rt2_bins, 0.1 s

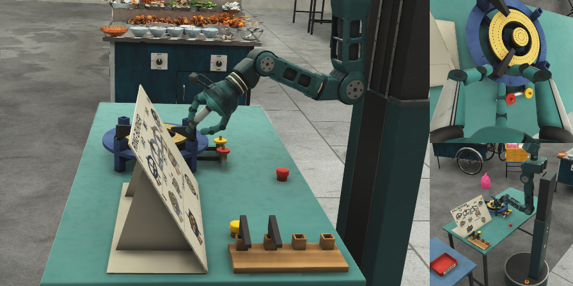R 435 -61 137, 42 -49 -77, -71 -70 6, 38, tips 0 -28 152, 24 14 153, -23 14 152. Base. Camera 848 1333 614, -30 -89 -34, -95 30 5

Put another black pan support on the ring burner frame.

0 127 136 130 110 132 151 187 128 128 128 128 128 128 128 128 128 128 128 128
